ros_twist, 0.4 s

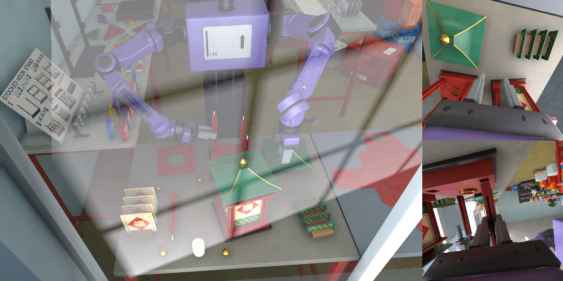R 426 -82 122, -1 97 -26, -100 -1 1, 17. L 620 155 182, 0 0 -100, 100 1 0, 36. Base. Camera 1348 -94 971, -72 0 -69, 4 100 -4

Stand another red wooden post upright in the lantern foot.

right_twist: {linear: {x: 0.002, y: 0.003, z: -0.003}, angular: {x: 0.01, y: -0.01, z: 0.00}}
right_gripper: {position: 0.000}
left_twist: {linear: {x: 0.000, y: 0.000, z: 0.000}, angular: {x: 0.00, y: 0.00, z: 0.00}}
left_gripper: {position: 0.036}
cmd_vel: {linear: {x: 0.000, y: 0.000}, angular: {z: 0.000}}
